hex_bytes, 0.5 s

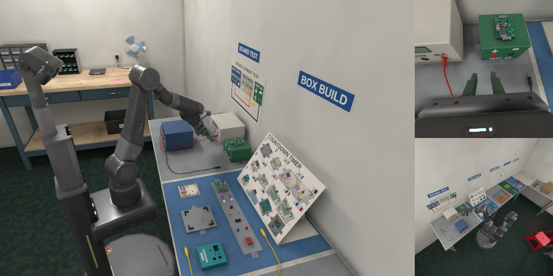R 32 767 1315, 59 80 11, 27 -7 -96, 30. Base. Camera 1715, 1 50 87, 100 -1 0

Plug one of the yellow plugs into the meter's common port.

5EBD8F72476E8F26FEB93800800800
